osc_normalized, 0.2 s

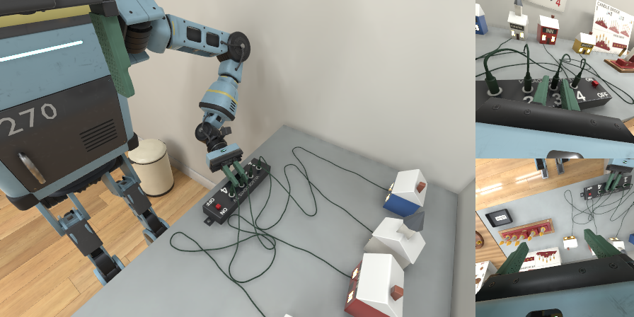R 427 -65 1284, 0 0 -100, 0 100 0, 110. L 382 274 868, 92 -33 -21, -34 -94 0, 24. Base. Camera 662 -116 1390, -44 59 -67, 79 61 2

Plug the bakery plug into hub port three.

[0.000, 0.000, 0.000, 0.000, 0.000, 0.000, -1.00, 0.001, -0.001, 0.002, 0.000, 0.000, 0.000, 0.57, 0.000, 0.000, 0.000]
